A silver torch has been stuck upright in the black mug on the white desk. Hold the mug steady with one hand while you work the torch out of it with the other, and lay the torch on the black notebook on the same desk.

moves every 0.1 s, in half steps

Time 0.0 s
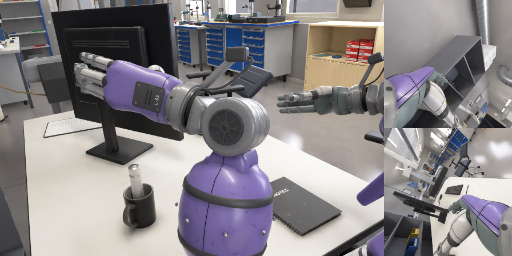C523 R555557425400504505506534594096t515488623i521606624m504606625r487607622e645608401 L471522369462498592587531537096t515512623i521394624m504394625r487393622e505603312

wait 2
Ri501500500r500489501
Ri502500500m501500500r500458494
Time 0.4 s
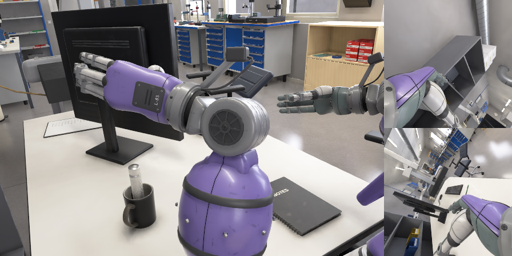C523 R555557425400504505506534594096t515488623i521606624m504606625r487604622e645608401 L471522369462498592587531537096t515512623i521394624m504394625r487393622e505603312

Rm502500500r502436467
Rm502500500r503448447
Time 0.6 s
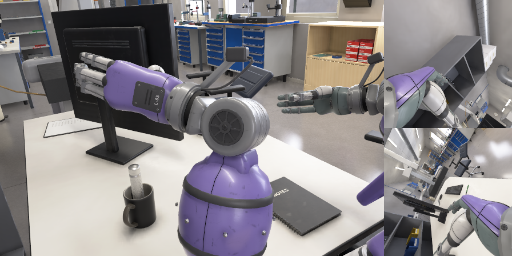C523 R555557425400504505506534594096t515488623i522605624m504606625r487578620e645608401 L471522369462498592587531537096t515512623i521394624m504394625r487393622e505603312

Ri501500500r502477457
Rr501496478 L500500500
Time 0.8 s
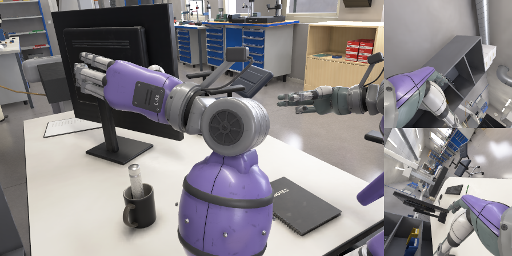C523 R555557425400504505506534594096t515488623i523605624m506606625r490540575e645608401 L471522369462498592587531537096t515512623i521394624m504394625r487393622e505603312

Rr500499493
Ri500498501r500500495
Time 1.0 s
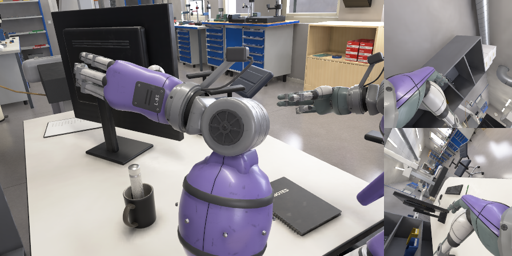C523 R555557425400504505506534594096t515488623i524605624m506606625r490539570e645608401 L471522369462498592587531537096t515512623i521394624m504394625r487393622e505603312

R490502501502498499500t500506501i500491501m500494500 L495508504498504499500
R475504499504496499500t500511501i500486501m500488500r500501498 L488518510493510498500
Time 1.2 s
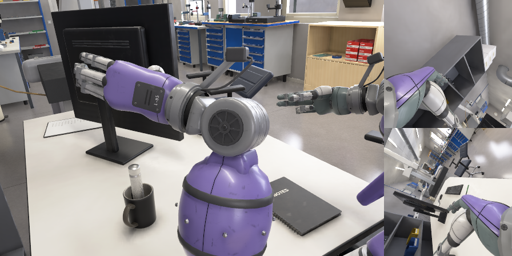C523 R554558425400504505506534594096t515489623i524602625m506605625r490540567e645608401 L471522370462499593588531536096t515512623i521394624m504394625r487393622e505603312

R452506500507494496500t500511501i500488500m500488500 L478534519486516496500
R429510500509490495500t500513500i500490499m500488500 L468548526482524495500
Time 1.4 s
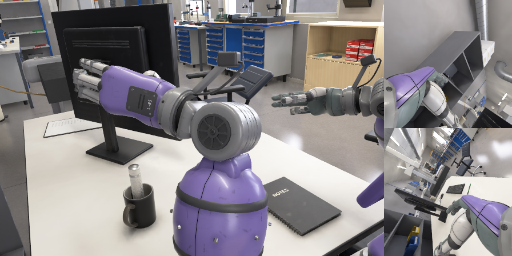C523 R549558425400505503504531595081t515498624i524592626m506596625r490540566e642607401 L469525372468503595590532530096t515512623i521394624m504394625r487393622e506604309

R414512498511486495500t500513500i500489500m500488500e455486509 L463558532479528494500
R406512499512486492500t500512500i500495500m500488500e451482510 L462562534479530492500
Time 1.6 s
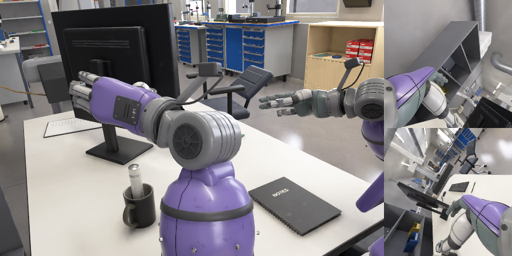C523 R541559425400507498500528596067t515505624i524586625m506589625r490540566e638606402 L466532375477511597593532518096t515512623i521394624m504394625r487393622e506605304

R402514500514486492500t500506500i500495500m500495500e447478510 L461564537477532492500
R401514498515486494500t500501500i500499500e456466519 L460564535477532492500
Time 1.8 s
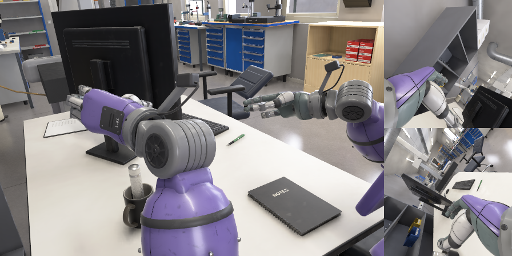C523 R530561425401511494496523597057t515511624i524583625m506583625r490540566e632604403 L462539379489520597595530505096t515512623i521394624m504394625r487393622e505603299

R401514498513484494500t500509500i500494500m500497500r500500499e461454530 L458564535477532492500
R404512501512486492500t500501500i500499500m500498500r501500500e462442534 L461562537477532492500
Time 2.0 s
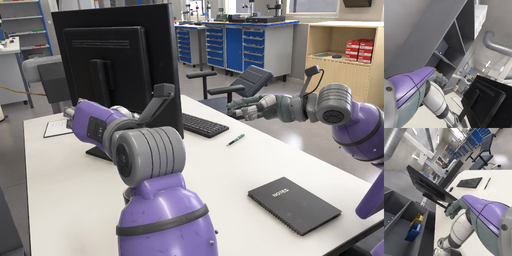C523 R520562425402513489491518598055t515512624i523581625m506583625r490540566e628599406 L459546383501528596596527491096t515512623i521394624m504394625r487393622e503601295

R400514500512486492500t500507500i500496500m500495500r500500499e451446523 L459564539477532492500
R400514500512486492500t500497500i500502500m501500500r500500501e442456509 L459564537477532492500
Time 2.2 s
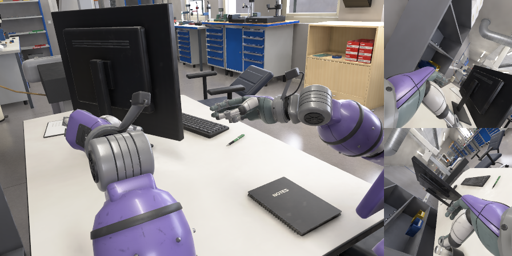C523 R512563425402516486488515598051t515515624i524580625m506581625r490540566e623593408 L456551386510534594595524481096t515512623i521394624m504394625r487393622e500597293

R402514500512484492500m500501500e437462498 L459566537475530493500
R402512500515484494500e433458493 L459564539475530493500
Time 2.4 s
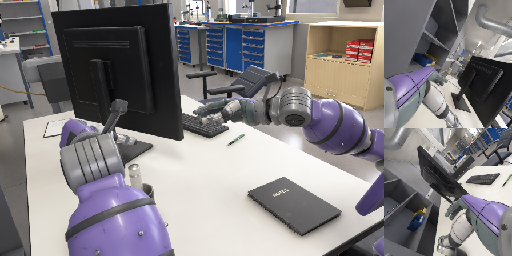C523 R499566424404521480481510598051t515514624i524580625m506581625r490540566e616590408 L451560390524543587592518465096t515512623i521394624m504394625r487393622e496592293

R408512498513486494500e436454490 L461564539477530492500
R414512498513488494500e439448491 L461562539477530492500
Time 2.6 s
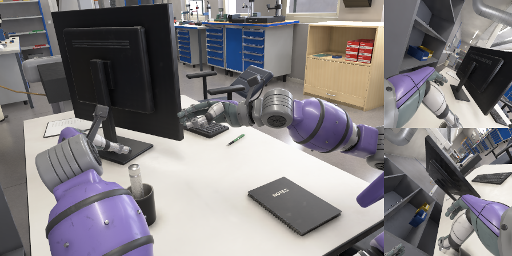C523 R490567424406524476476505597053t515513624i524581625m506582625r490540567e610585407 L448566394535549580588512454096t515512623i521394624m504394625r487393622e494588297

R425508499511490495500e448442494 L466556533479526494500
R438508502507492496500e457442496 L473546529484522494500
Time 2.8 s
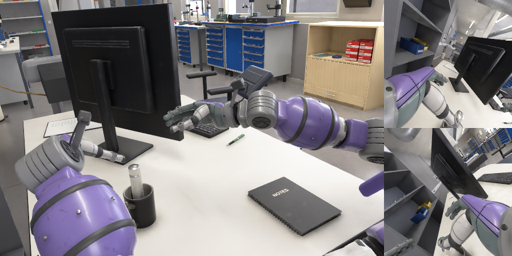C523 R481568424407527473472502596054t515513624i524581625m506582625r490540567e604579407 L444573397544553572583506445096t515512623i521394624m504394625r487393622e491584303

R454506501505494496500e465452496 L482534522487516498500
R467504501503496497500e474464495 L486524517489512499500
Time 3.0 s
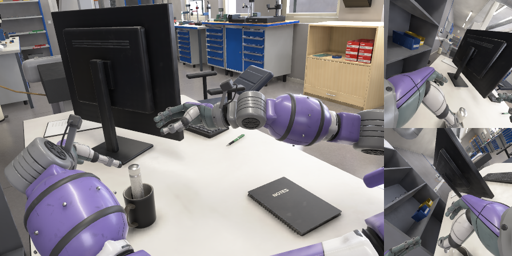C523 R476569424409528471470500595054t515513624i524581625m506582625r490540567e600574406 L442577400550556567579502439096t515512623i521394624m504394625r487393622e490581309

R481502499e484478496 L493514511494506500500
R494498500502500499500
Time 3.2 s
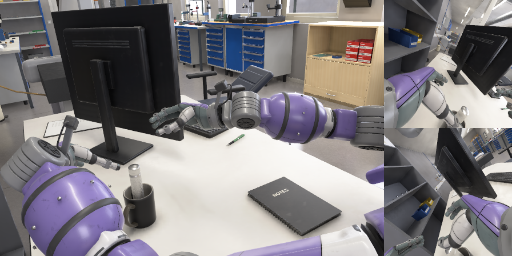C523 R474569424409529471469500595054t515513624i524581625m506582625r490540567e598571406 L441578401552557564578500437096t515512623i521394624m504394625r487393622e490579312

hold
hold
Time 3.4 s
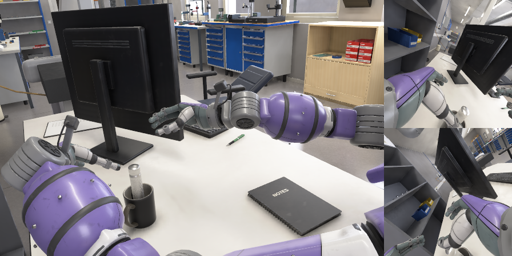C523 R474569424409529471469499595054t515513624i524581625m506582625r490540567e598571406 L442578401552557564578500437096t515512623i521394624m504394625r487393622e490579312

hold
R498506501e495518491 L500506500
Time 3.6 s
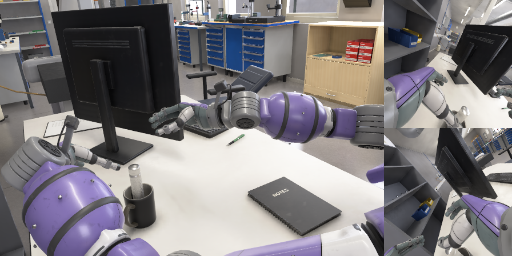C523 R474569424409529471469499595054t515513624i524581625m506582625r490540567e598571406 L441578401551558564578500437096t515512623i521394624m504394625r487393622e490579312

R498520501e489554478 L500520500e502522506
R500538500e484586467 L500538500e503542510
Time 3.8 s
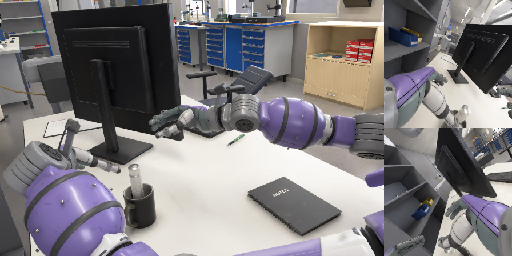C523 R474572424409530471469499595054t515513624i524581625m506582625r490540567e597576404 L441581401551558564578500437096t515512623i521394624m504394625r487393622e490581312

R501550502e482594461 L500550500e503550510
R500554500498500501500e482586461 L500552500499500498500e502550506
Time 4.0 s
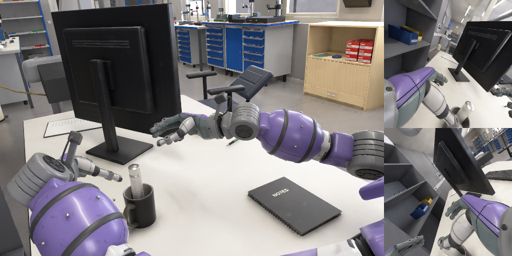C523 R474578424409530471469500595054t515513624i524581625m506582625r490540567e595585400 L441587401552558564578500437096t515512623i521394624m504394625r487393622e491586313

R498546501e485570469 L500544500e499544504
R498540501500500500500e485562477 L500540500e499544504
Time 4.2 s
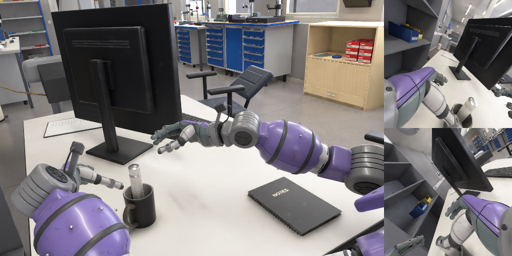C523 R474582424409529470469500595054t515513624i524581625m506582625r490540567e594593397 L441592401552557563578499437096t515512623i521394624m504394625r487393622e491591313

R500540500e485560477 L500540500e499546502
R500542500e487562477 L500542500e499546502
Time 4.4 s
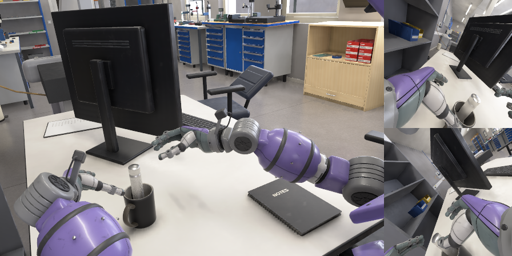C523 R474587424409530470469500595054t515513624i524581625m506582625r490540567e592599395 L441596401552557563578499437096t515512623i521394624m504394625r487393622e491596314

R499540498e484560474 L500542500e499546502
R500538500e483558472 L500536500e499546502
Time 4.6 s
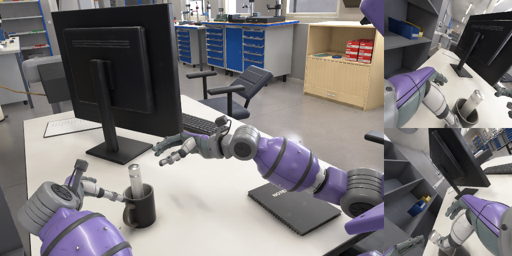C523 R474591424409530470469500595054t515513624i524581625m506582625r490540567e591606392 L441600401552557563578499437096t515512623i521394624m504394625r487393622e491601314

R500532500e481556470 L500530500501500502500e497544503
R499518498e479544471 L500518500e495534504
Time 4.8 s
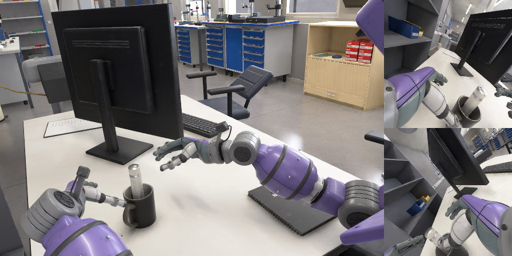C523 R474594424409530470469500595054t515513624i524581625m506582625r490540567e589612389 L441603401552558563578500437096t515512623i521394624m504394625r487393622e490606314

Re484520475 Le497516503
hold
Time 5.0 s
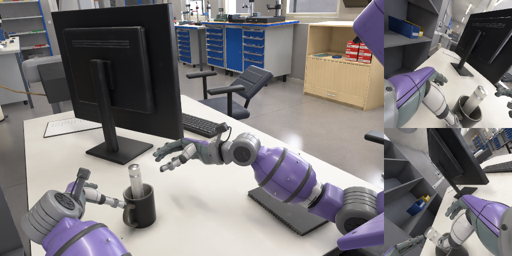C523 R474594424409530470469500595054t515513624i524581625m506582625r490540567e587614386 L441604401551558564578500437096t515512623i521394624m504394625r487393622e490608315

hold
hold
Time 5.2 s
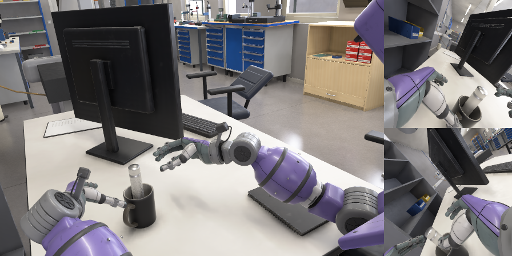C523 R474594424409529470469500595054t515513624i524581625m506582625r490540567e587614386 L441603401551558564578500437096t515512623i521394624m504394625r487393622e490608315

R500502500
R494502495502500499500 L506506505
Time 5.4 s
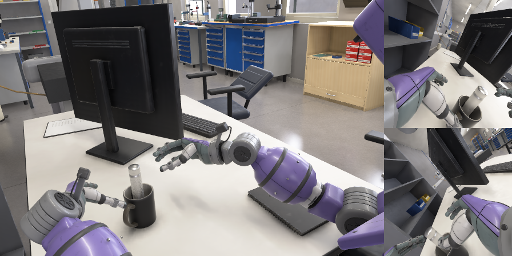C523 R474594424409530470469500595054t515513624i524581625m506582625r490540567e587614386 L441603401551558564578500437096t515512623i521394624m504394625r487393622e490608315

R480504489503500495500e493484506 L519516515
R465510481503500491500e488468514 L531528528
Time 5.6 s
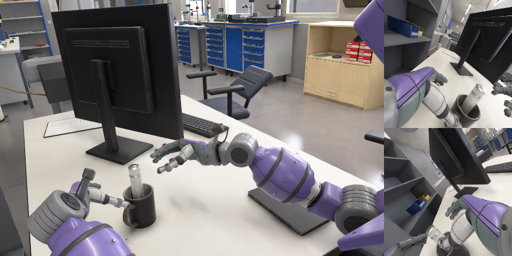C523 R471595422410532471469499595054t515513624i524581625m506582625r490540567e586613386 L444605403551558563578500437096t515512623i521394624m504394625r487393622e491609315

R454514478503500489500e483452520 L540538538501502498500
R450516477502500491500t500505500i500495500m500495500e480444518 L543540539t500496501i500505501m500505500r500505500
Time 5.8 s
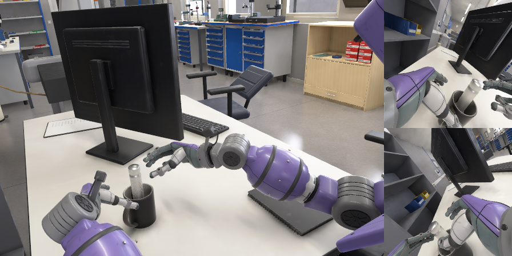C523 R467596421411535471469500595054t515513624i524581625m506582625r490540567e584608388 L447608406552557563578500437096t515512623i521394624m504394625r487393622e493612315

R451518481e482442518 L541540540
R458516485501500498500t500505500i500495500m500495500e484444515 L533534534i500505501m500505500r500505500
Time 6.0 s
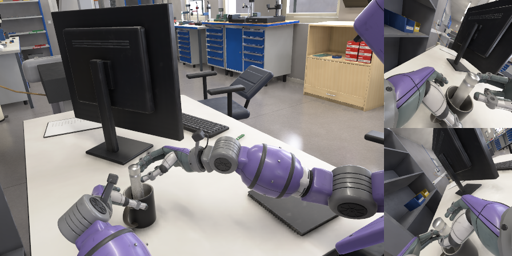C523 R462598418412537471469500595047t515516624i524578625m506578625r490540567e582602390 L451612410552557563577500437096t515509624i521399625m504397625r488397622e495616316

R470514490t500504500i500495500m500495500e486450510 L523526529t500493500i500506500m500505500r500505500
R482508497t500504500i500495500m500495500e492462507 L514516519t500494500m500505500r500505500
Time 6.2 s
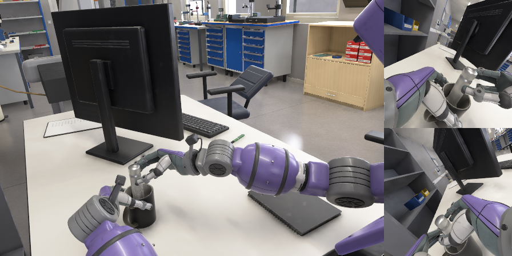C523 R458600417412537471469499595041t515519624i523574625m506575625r490540567e581597391 L454616414552557563577500436088t515505624i521403626m504401625r488401622e496617318

R494504500t500504500i500495500m500495500e497482503 L507508508t500495500i500504500m500505500r500505500
Rt500504500i500495500m500495500e499496502 Lt500495500i500505500m500505500r500505500
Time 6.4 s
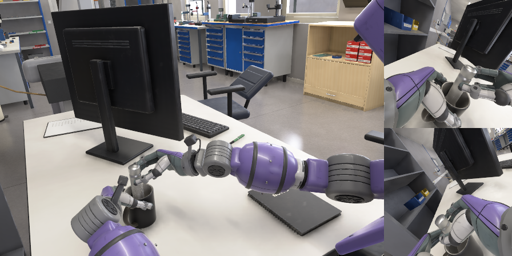C523 R458600417412537471469500595035t515521624i523571625m506572625r490540567e580594391 L455616414552557563577500437082t515502624i521405625m504404625r488404622e497618318

Rt500504500i500495500m500495500 Lt500494500i500505500m500505500r500505500
Rt500504500i500495500m500495500 Lt500494500m500505500r500505500
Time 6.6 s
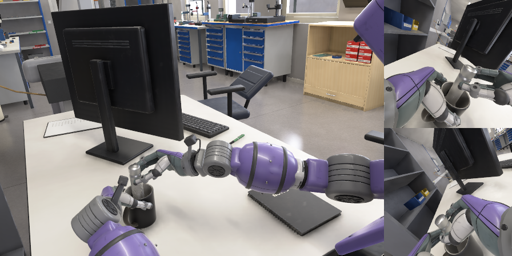C523 R458600417412537471469500595030t515523625i523568625m506568625r490540567e580594392 L455616414552557563577500437076t515498624i521408625m504407625r488407622e497618318

Rt500505500i500495500m500495500 Lt500494500i500499500m500505500r500505500
Rt500505500i500495500m500495500 Lt500499500m500505500r500505500
